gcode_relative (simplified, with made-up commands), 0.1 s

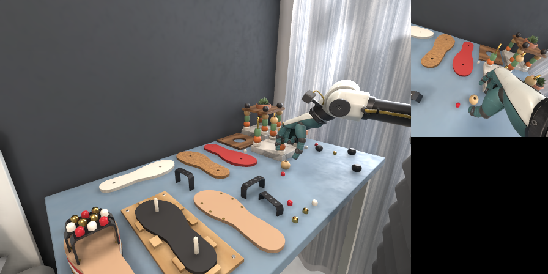R 393 -261 64, 16 26 -95, 86 -52 0, 40, tips 16 9 125, 15 85 126, 6 43 74, -10 40 66, -21 39 59. Base. Camera 234 409 346, 55 -77 -33, -82 -57 -4

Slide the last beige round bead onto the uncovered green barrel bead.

G91 G1 X0.0 Y0.0 Z0.0 A0.0 B0.0 C0.0 S40.0
